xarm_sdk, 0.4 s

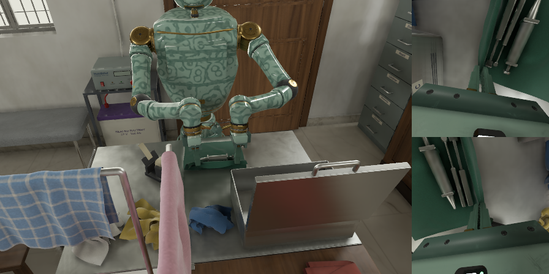R 558 -8 49, 24 8 -97, 97 4 25, 2. L 552 144 47, 24 -5 -97, -97 -5 -24, 7. Base. Camera 1381 25 769, -81 0 -59, 3 100 -3
right.set_servo_cartesian([557.5, -8.3, 48.6, 165.7, -3.9, 93.7])
right.set_gripper_position(16)
left.set_servo_cartesian([551.8, 143.9, 46.6, -166.0, -3.5, -87.7])
left.set_gripper_position(52)
base.move(0.0, 0.0, 0.0)

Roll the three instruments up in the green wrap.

right.set_servo_cartesian([539.1, -8.5, 52.7, 158.5, -5.5, 95.3])
right.set_gripper_position(0)
left.set_servo_cartesian([533.2, 143.7, 51.1, -158.9, -5.5, -88.9])
left.set_gripper_position(49)
